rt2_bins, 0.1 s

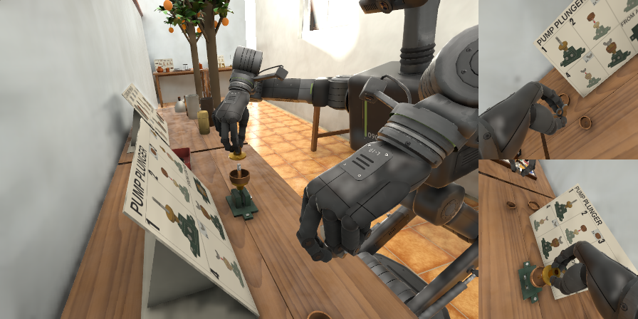R 491 -122 184, 0 -1 -100, 76 65 0, 13, tips 15 31 124, 24 59 126, 6 60 125, -10 42 56, -22 42 51. L 501 253 186, 0 -1 -100, -98 17 0, 15, tips 15 -30 125, 23 -60 125, 6 -60 125, -10 -43 56, -22 -42 51. Base. Camera 678 429 416, -30 -86 -42, -93 35 -5

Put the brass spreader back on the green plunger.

0 128 128 126 128 128 128 255 128 128 128 128 128 128 128 128 128 128 128 128 128 128 128 128 128 128 128 128 128 254 128 128 128 128 128 128 128 128 128 128 128 128 128 128 128 128 128 128
